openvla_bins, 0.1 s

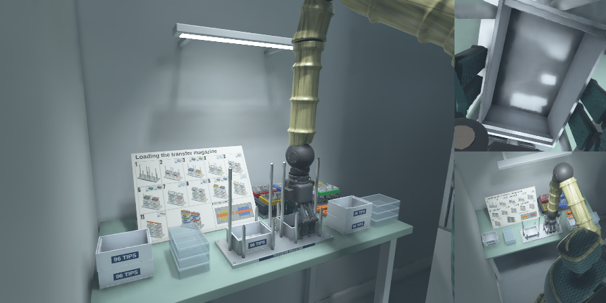R 226 239 811, 0 98 19, 40 17 -90, 96. Base. Camera 423, 0 -98 -18

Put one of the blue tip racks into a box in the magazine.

128 125 128 128 128 128 213 128 128 128
